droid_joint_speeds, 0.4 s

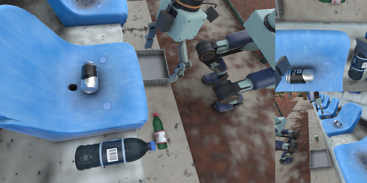R joints -21 29 -12 92 12 48 -13, 589 139 680, 18 10 -98, -30 95 4, 138. Torso joints 31. Camera 712 409 1049, -10 -44 -89, -99 16 3

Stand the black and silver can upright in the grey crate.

[0.72, 0.25, 0.40, -0.20, 0.33, -0.32, -1.19, 0.04, 0.000]
